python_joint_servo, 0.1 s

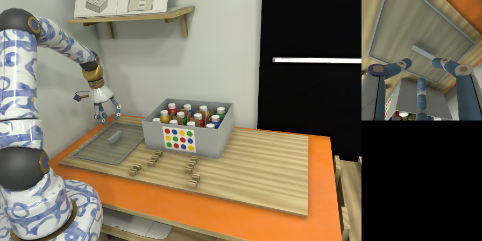R joints -30 30 -15 96 8 48 10, 544 154 141, 11 0 -99, 99 4 11, 44, tips 0 -30 146, 26 15 147, -26 15 147. Torso joints 577. Base. Camera -252 -566 617, 80 39 -45, 39 -91 -9
arm.servo_j([-0.520, 0.531, -0.262, 1.681, 0.138, 0.840, 0.168])
arm.gripper.move(0.044)
arm.move_thumb(0.000, -0.030, 0.146)
arm.move_index(0.026, 0.015, 0.147)
arm.move_middle(-0.026, 0.015, 0.147)
torso.move(0.577)
base.move(0.000, 0.000, 0.000)

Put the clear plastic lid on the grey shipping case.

arm.servo_j([-0.516, 0.602, -0.247, 1.720, 0.165, 0.738, 0.191])
arm.move_middle(-0.027, 0.016, 0.146)
